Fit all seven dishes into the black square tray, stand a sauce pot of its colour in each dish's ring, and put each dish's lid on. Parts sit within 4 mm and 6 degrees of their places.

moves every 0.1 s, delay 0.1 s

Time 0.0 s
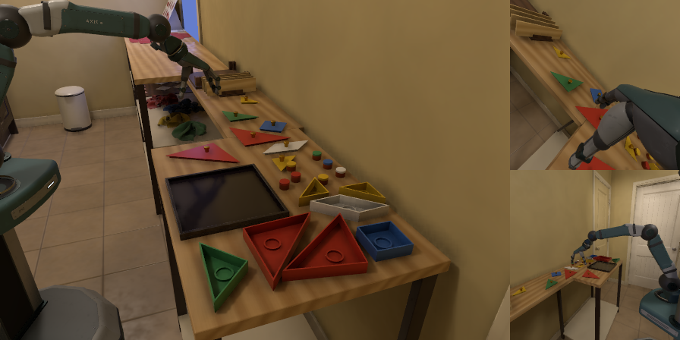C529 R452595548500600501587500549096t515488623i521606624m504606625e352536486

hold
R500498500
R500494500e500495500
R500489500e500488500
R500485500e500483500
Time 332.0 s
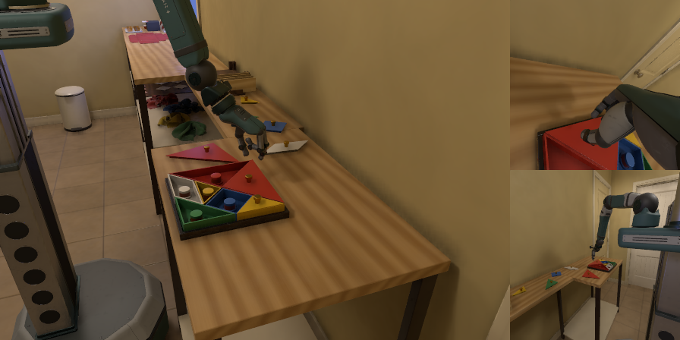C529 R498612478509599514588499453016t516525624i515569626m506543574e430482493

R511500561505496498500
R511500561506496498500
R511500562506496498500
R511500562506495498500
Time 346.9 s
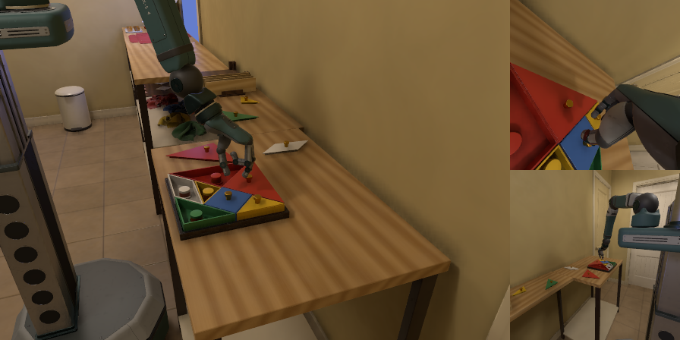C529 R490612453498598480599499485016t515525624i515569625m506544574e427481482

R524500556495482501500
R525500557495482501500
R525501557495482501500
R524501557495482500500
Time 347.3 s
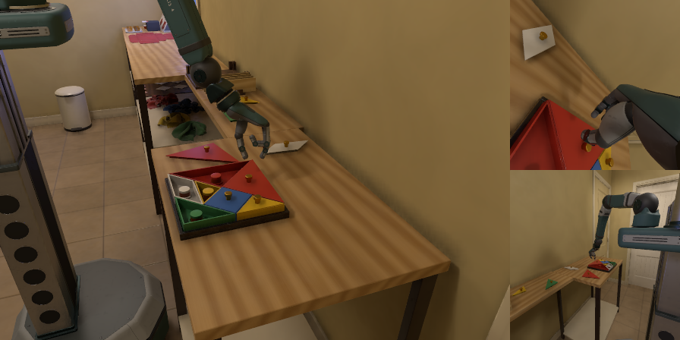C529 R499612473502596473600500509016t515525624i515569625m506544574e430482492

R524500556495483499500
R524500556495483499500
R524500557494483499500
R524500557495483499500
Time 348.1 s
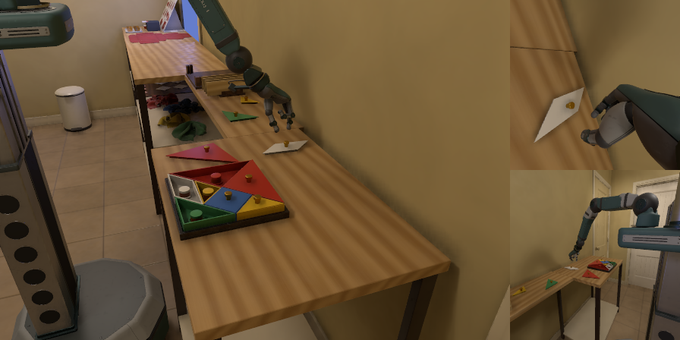C529 R521613522521590462581505558016t515525624i515569625m506544574e435494520

R503518511
R500513503
hold
hold
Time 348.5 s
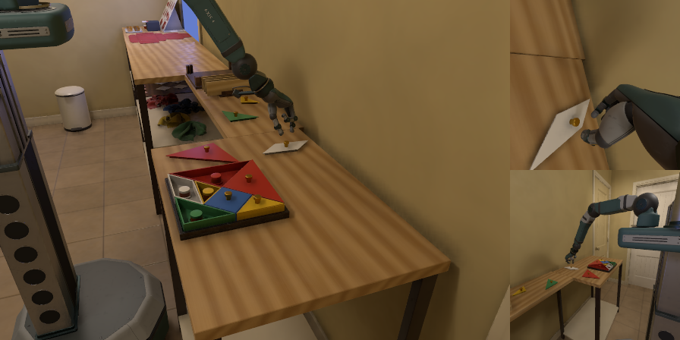C529 R523619527523589462579506561016t515525624i515569625m506544574e435500521

hold
hold
hold
R500510500
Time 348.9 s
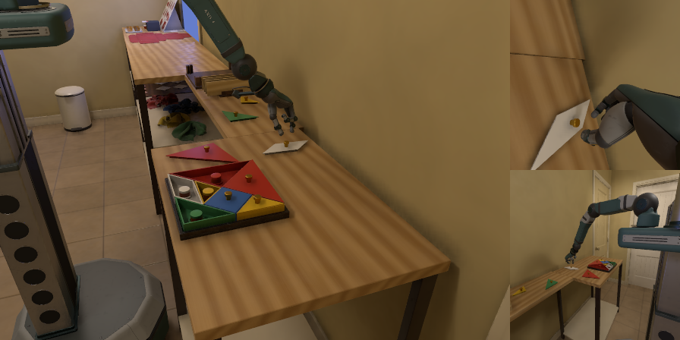C529 R523619527523589462579505561016t515525624i515569625m506544574e435500522

R500520500
R500522500
R500517500
R499509500
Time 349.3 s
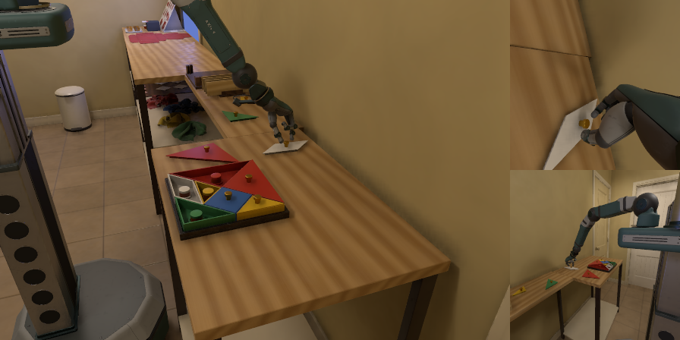C529 R523627527523589462579506561016t515525624i515569625m506544574e435506522

hold
hold
Rt500505500i500496500
hold
R500500500i500496500
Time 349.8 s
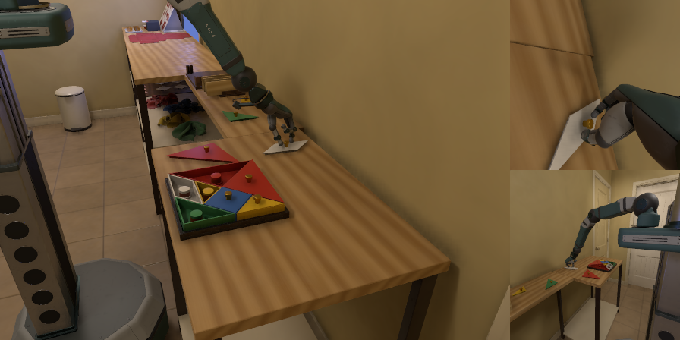C529 R523628527523589462579505561013t515527624i515567625m506544574e435509522

Rt500504500i500495500
Rt500504500
Ri500495500
Rt500504500i500495500
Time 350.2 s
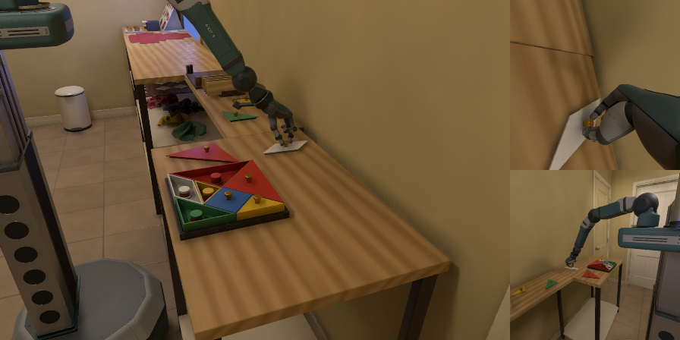C529 R523628527523589462579505561007t515531624i515562625m506544574e435509522

Rt500502499i500498499
Rt501506498i501495498m500500498
Rt501509497i502492497m500500497
hold
R500500500i501492498m500500497
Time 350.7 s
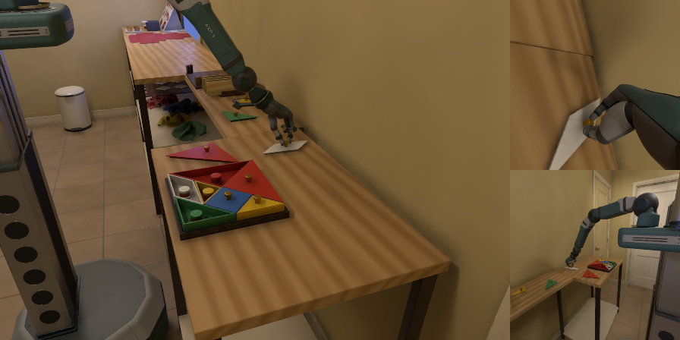C529 R523628527523589462579505561004t515533624i516561625m506544572e435509522

Rm500500497
Rm500500497
Rm500500497
R500500500501501500500
R501500499505507503500m500500497
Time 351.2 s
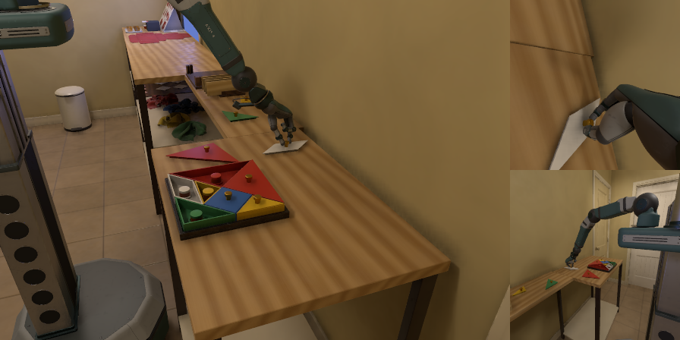C529 R523628527523590462579505560005t515533624i516560625m506544568e435509522

R502499498510513506500
R503499497515520507500m500500497
R503499496518526508500
R503499496519529508500m500500497
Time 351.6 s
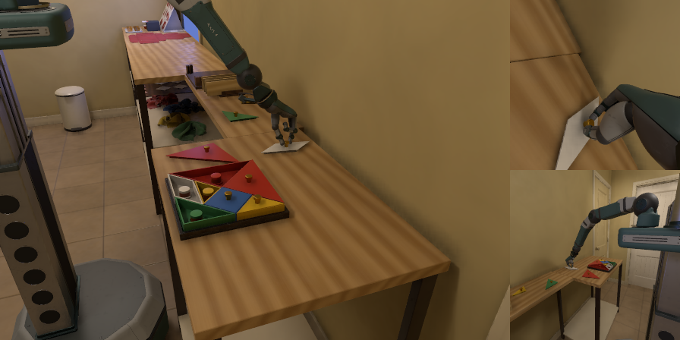C529 R523628526504598478593504536004t515533624i516560625m506544565e435510520

R502500496520530506500t502505499i501495498m500501498
R500500496520531502500i500496499m500501500
R499500496520531500500t501503499i500497499m500500502
R499501496519529498500t501505499i500496499
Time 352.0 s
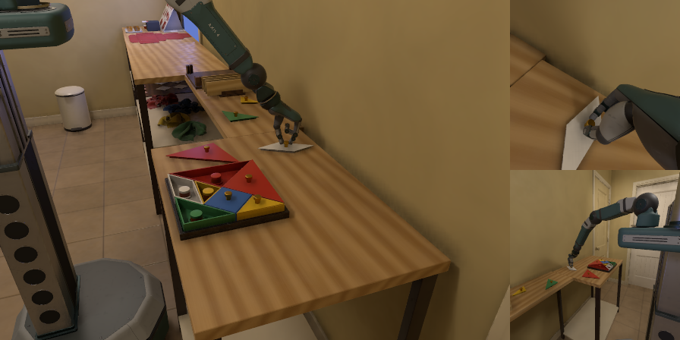C529 R523628526496600506600505497005t515533624i516561625m506545563e435511518

R499501496518526496500t501503499i501497499m500499502
R498501497514520496500m500499502
R498501498510514497500t501504499i500496499
R499501498506508498500t501503499i500496499
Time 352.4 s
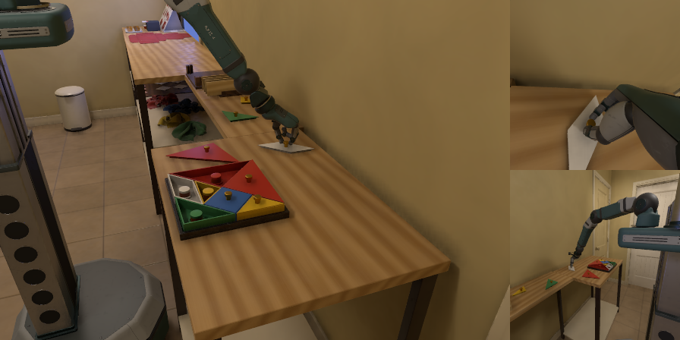C529 R523628526507595531592505462005t515533624i516561625m506544566e435509516

Rm500500501
hold
R500500500
R500498500
R500488500
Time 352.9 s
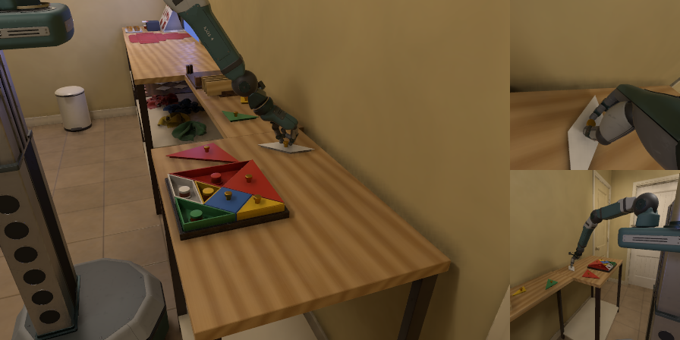C529 R523628526509594532591505460005t515532624i516561625m506544567e435509516

R500476500
R500467500t501504499
R498464498
R490468490500501500500
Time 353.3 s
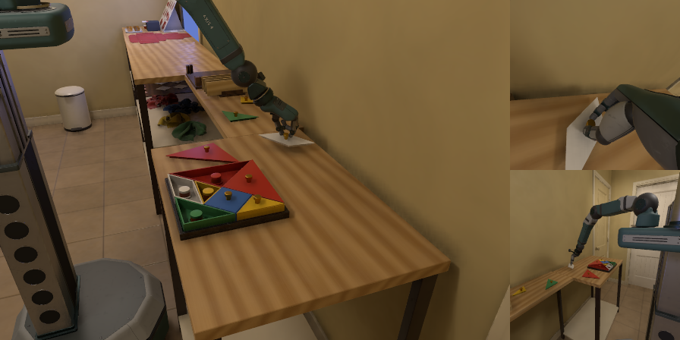C529 R523617525509594532591505460005t515532624i516561625m506544567e435496516

R481475480499503499500t501505499i501495499
R472486471499504499500t500504500i500496499
R466495466499505499500t500504499i500495498
R464500464499506498500t501505499i501494498m500501499
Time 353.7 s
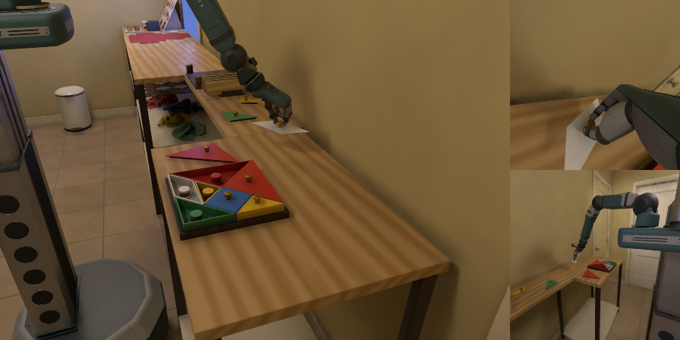C529 R515608517512594531590503456005t516533624i516561625m506544567e434485512

R463501463499506498500t501507498i501494498m500501498
R463501462499506499500t501508498i501493498
R464501462499507499500i501492498m500500498
R464501462499507498500t500508498m500500498
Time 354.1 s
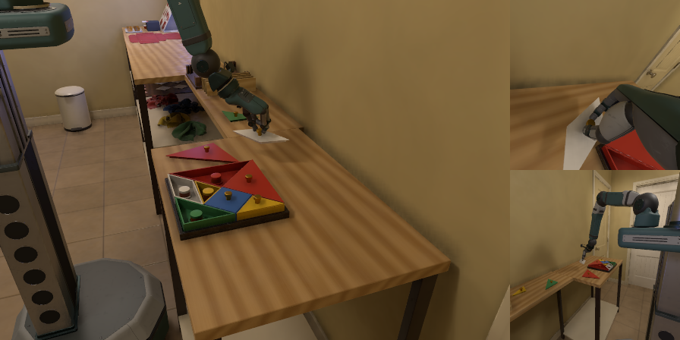C529 R497608499518594528585499447004t516533624i516560625m506545565e431477500

R464501462498507498500
R464501462498508499500
R463501462499509499500
R463500462498509499500
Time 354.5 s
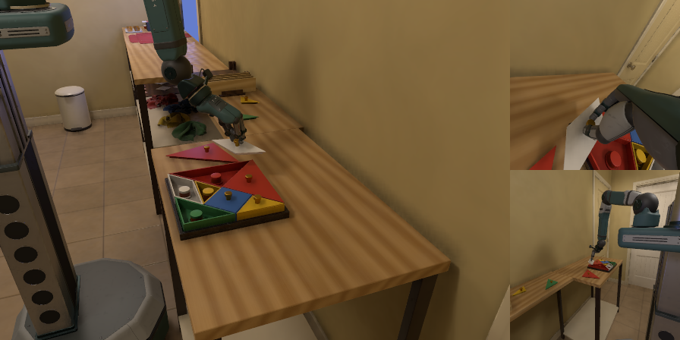C529 R482608482524594523578496437004t516533624i516560625m506545563e427475489

R463500462498509499500
R464501462498510499500
R464501462498510499500
R465501464498510499500
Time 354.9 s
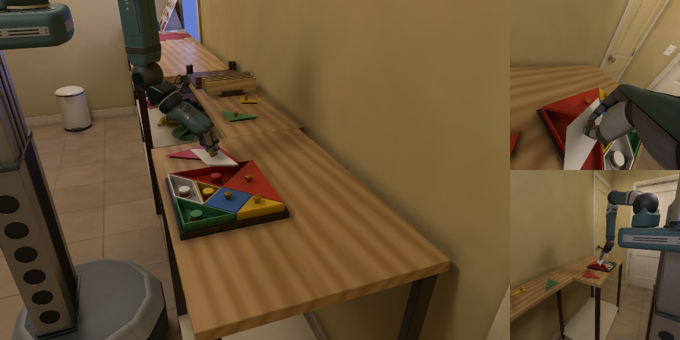C529 R466608466529594517568493427004t516533624i516560625m507545563e422474477

R468501467498509499500
R474500473498507499500
R481500481498505499500t500507498i501493498m500501499
R490500489499503500500t500504499i501496499
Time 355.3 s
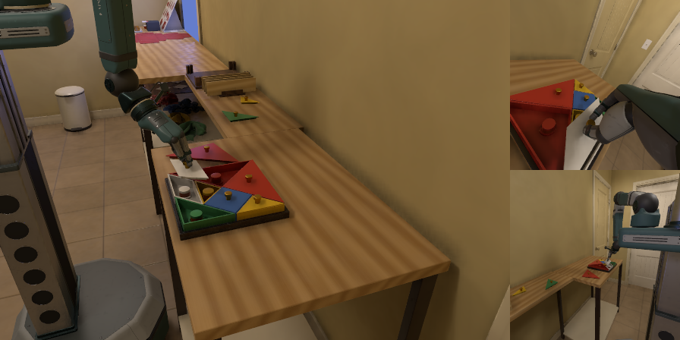C529 R454609453532594511558489419004t516533624i516560625m507545563e417475468

Rt500503499i501497499m500500502
Rm500499503
Rm500499504
Ri500496499
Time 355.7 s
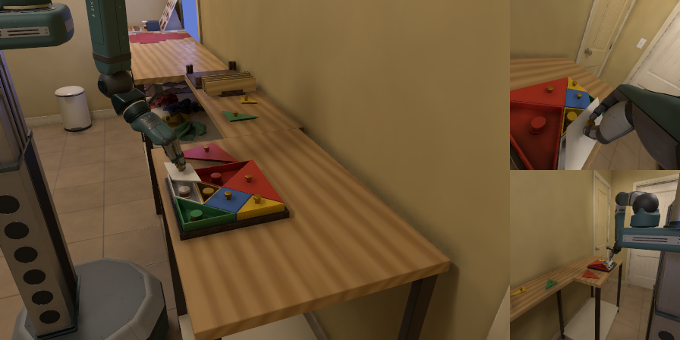C529 R453609451532594510557489418005t515533624i516561625m507545565e417475468

hold
hold
hold
hold
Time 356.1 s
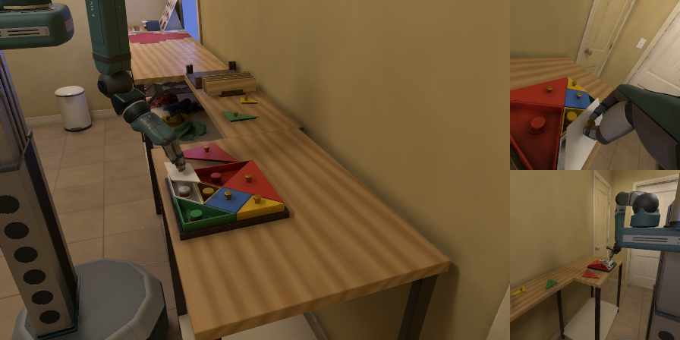C529 R453609451532594510557489418005t516533624i516561625m507544567e417475468

R500501500500501499500
R500502500500501498500
R500503500500502497500
R500504500500502496500
R499508501500502496500
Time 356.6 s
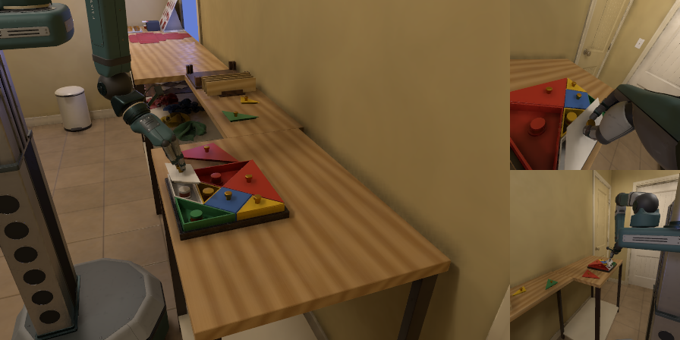C529 R453609451535593509555488417005t516533624i516561625m507544567e417477467

R500510500500502497500
R500510500
R500509500
R500507500
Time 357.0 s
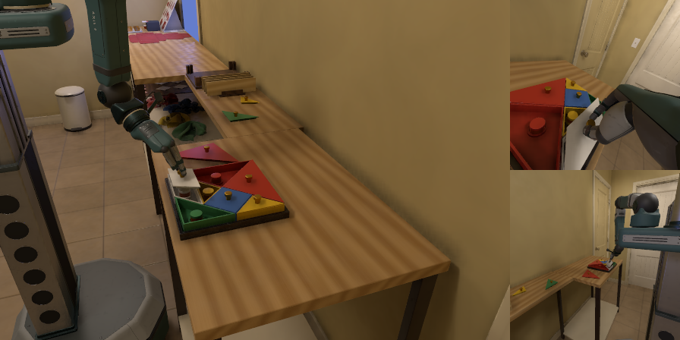C529 R453613451539592509552486416005t516533624i516561625m507544567e418482466

R500504500
R499504500
R499503500
R499501501
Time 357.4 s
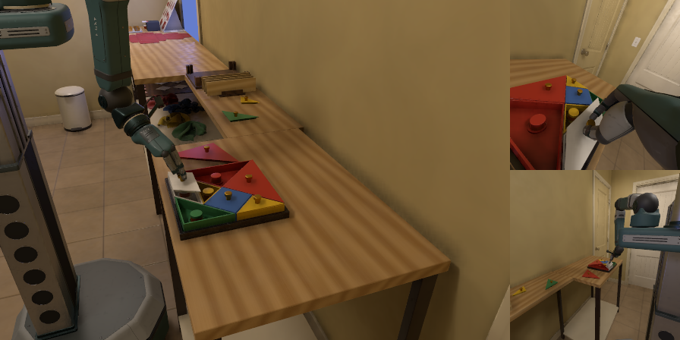C529 R453616451539592509552486416005t516533624i516561625m507544567e419485466

R499500503
R498500503
R498501502
R500503501502500503500
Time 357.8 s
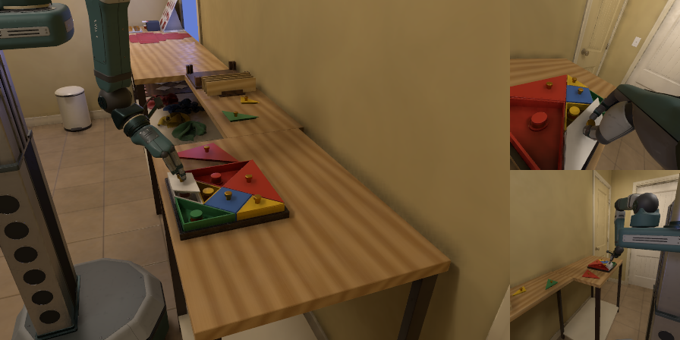C529 R452616452539592509552486416005t516533624i516561625m507544567e419486466

R503505500504500505500
R503506499504500506500
R503506498504499507500
R503506498504500507500
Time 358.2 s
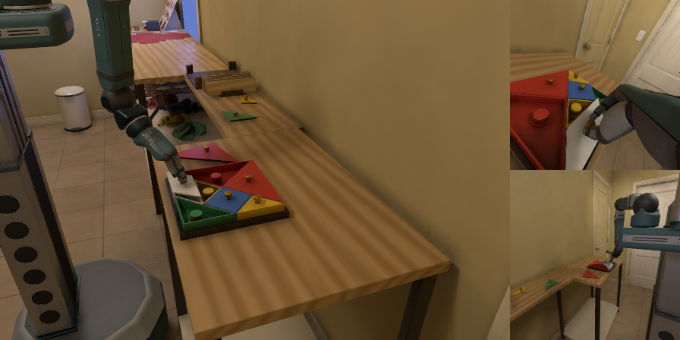C529 R453619452532594514553494416005t516533624i516561625m507544567e419484466

R503505499504500506500
R503503499t500504499i501494498
R502501498501500501500t500503500i501496499
Rt500503499
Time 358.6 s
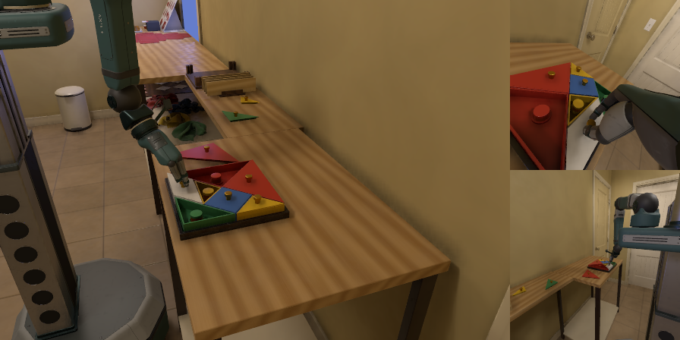C529 R454621452526595518554501416005t516533624i516560625m507544567e419483467

Rt500505499i501496499
Rt500506498i500495498m500500499
Rt500507498i500494498m500500498
Rt500505499i500495499
Rt500502500i501498500m500500501
Rt500499500i501501500
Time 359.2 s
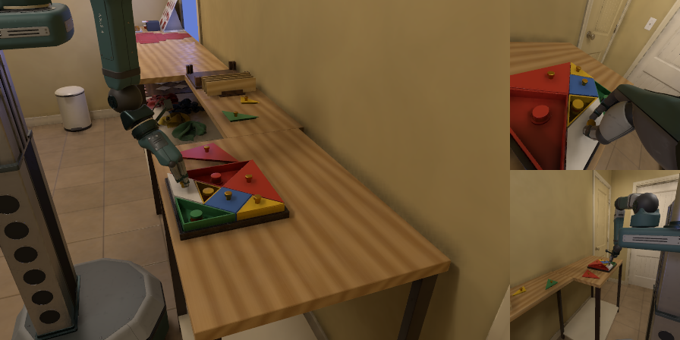C529 R454621451526595518554502416005t515532624i516560625m507544566e419483467

Rt500497500i500504500
Rt500495500i500505500
Rt500493500i499507500m500499503
Rt500496500i499505500m500498504
Rm500499504
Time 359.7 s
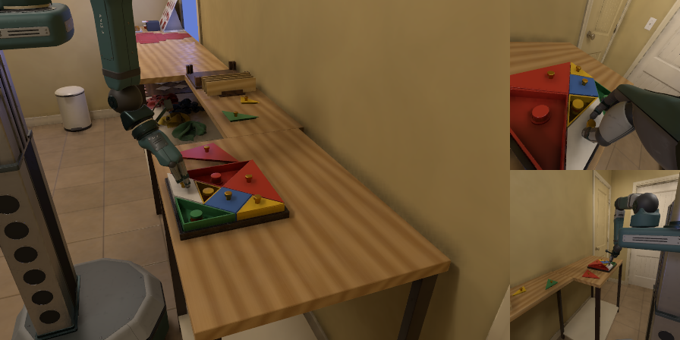C529 R454621451526595518554502416014t515526624i516567625m507544569e419483467

Rm500499503
Rm500500502
Rm500500502
hold
Rm500501501
R500498500m499501501
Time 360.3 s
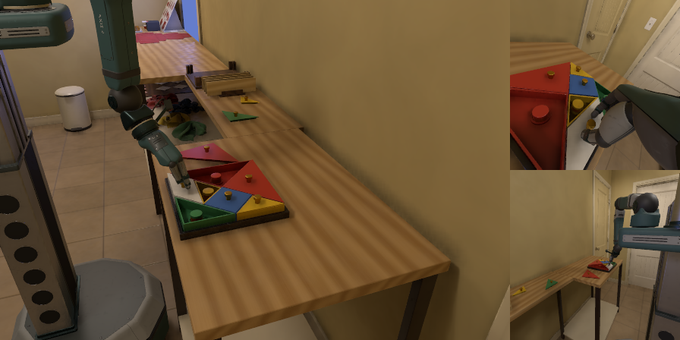C529 R454621451526595518554502416015t515525624i515569625m507542573e419483467

R500488500
R500479502
R502480515500497500500
R506486531501494500500
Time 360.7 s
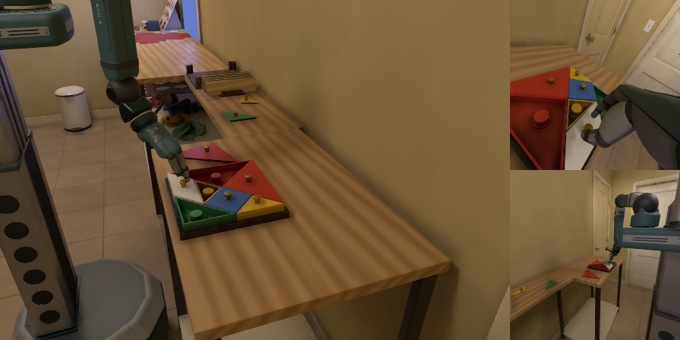C529 R454614454525595519555501417016t515526624i515569625m506543574e418477469

R510493545501491499500
R511498554501489499500
R511500557501488499500
R511500558502487499500
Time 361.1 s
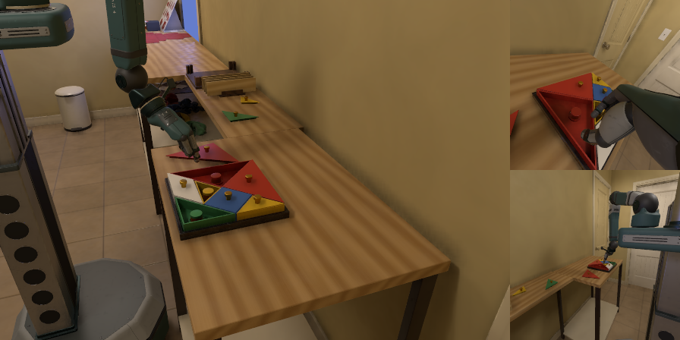C529 R458612472524594523566502425016t515526624i515569625m506543574e423475478

R512500559502487500500
R512500560502487500500
R512500559502487499500
R511500559502487499500
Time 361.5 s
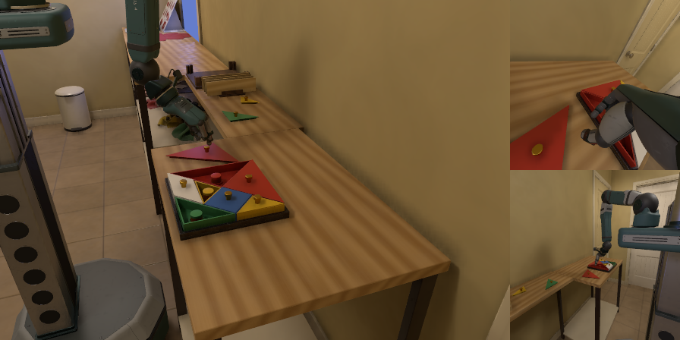C529 R463612500518594529581503441016t515526624i515569625m506543574e430475499

R511500560502487499500
R512500559502487500500
R512500559502487500500
R511500559502488500500
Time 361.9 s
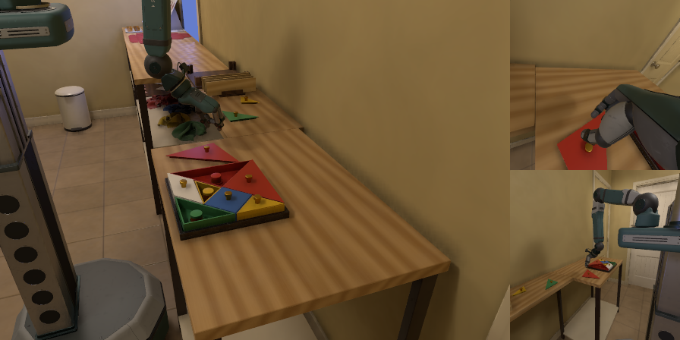C529 R467612522513593534590503456016t515526624i515569625m506543574e431475512

R511500559502488500500
R511500559502488500500
R511500559502489500500
R510500559502490500500
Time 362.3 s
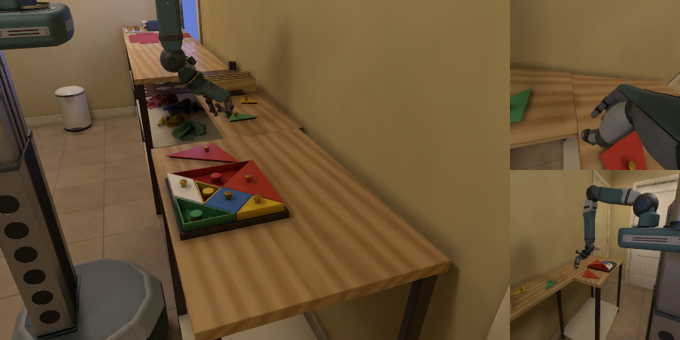C529 R472612551506592538597504475016t515526624i515569625m506543574e429476532

R510499559502490500500
R510499558502491500500
R510500558502491500500
R510500557502492500500
